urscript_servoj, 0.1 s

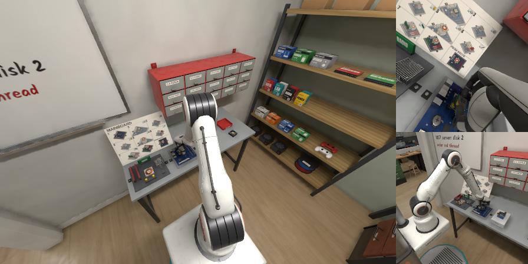R joints 17 41 113 -40 -18 34, 652 -113 28, 2 0 -100, 100 1 2, 14, tips 25 41 155, 25 89 157, 9 64 89, -15 61 80, -31 60 72. Torso joints 578. Base. Camera 12 113 880, 61 -37 -70, -52 -85 0
servoj([0.2932, 0.7171, 1.9798, -0.7021, -0.3119, 0.5990])
rq_move(228)
set_thumb([0.025, 0.041, 0.155])
set_index([0.025, 0.089, 0.157])
set_middle([0.009, 0.064, 0.089])
set_ring([-0.015, 0.061, 0.080])
set_little([-0.031, 0.060, 0.072])
set_torso([0.578])
set_base([0.000, 0.000, 0.0000])

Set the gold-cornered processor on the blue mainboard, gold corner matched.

servoj([0.2920, 0.7298, 1.9789, -0.6461, -0.3281, 0.5456])
rq_move(255)
set_thumb([0.025, 0.048, 0.153])
set_index([0.026, 0.083, 0.154])
set_ring([-0.015, 0.061, 0.079])
set_little([-0.030, 0.059, 0.073])
